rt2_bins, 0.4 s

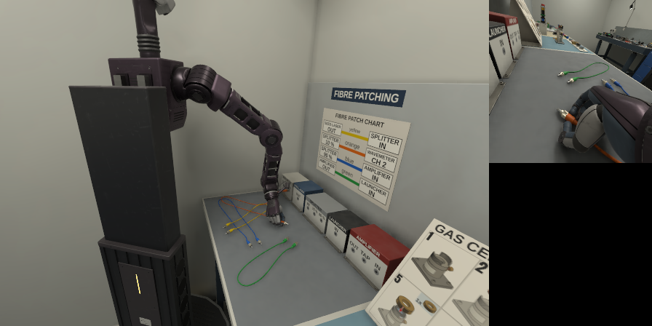R 209 -450 -2, -4 -48 -88, -100 9 0, 6, tips 15 26 90, 15 51 91, 5 37 62, -8 34 55, -18 33 50. Base. Camera -638 -478 576, 92 22 -34, 24 -97 1

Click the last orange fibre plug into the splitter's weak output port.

0 128 128 128 128 128 128 233 128 126 128 128 124 128 128 128 128 128 128 128 128 128 128 128 128 128
